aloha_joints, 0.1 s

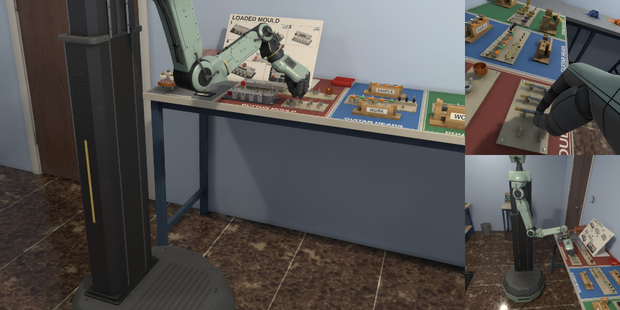R joints -71 11 99 -31 -86 84, 355 499 48, 1 34 -94, 98 -18 -5, 0, tips 19 45 148, 22 68 150, 8 53 83, -13 49 73. Torso joints 682. Base. Camera 758 -1225 555, -33 86 -40, 93 36 2
[-1.236, 0.192, 1.721, -0.540, -1.499, 1.466, 0.00, 0.019, 0.045, 0.148, 0.022, 0.068, 0.150, 0.008, 0.053, 0.083, -0.013, 0.049, 0.073, 0.682, 0.000, 0.000, 0.000]

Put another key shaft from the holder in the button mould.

[-1.296, 0.180, 1.785, -0.562, -1.572, 1.486, 0.00, 0.021, 0.056, 0.145, 0.023, 0.056, 0.146, 0.008, 0.053, 0.080, -0.013, 0.049, 0.071, 0.682, 0.000, 0.000, 0.000]
